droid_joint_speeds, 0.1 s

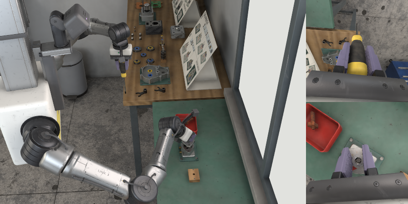R joints 58 23 -68 94 37 -64 -144, 622 -27 94, 58 32 -75, 49 -87 0, 23. L joints 91 66 -73 127 101 -103 136, 391 300 290, 0 -1 -100, -96 27 0, 29. Torso joints 359. Base. Camera 249 -1225 1280, 14 77 -62, 98 -21 -4

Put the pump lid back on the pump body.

[-0.03, 0.00, -0.01, -0.03, -0.03, 0.04, 0.00, 1.00, 0.00, 0.00, 0.00, 0.00, 0.00, 0.00, 0.00, 1.00, 0.000, 0.000, 0.000, 0.00]
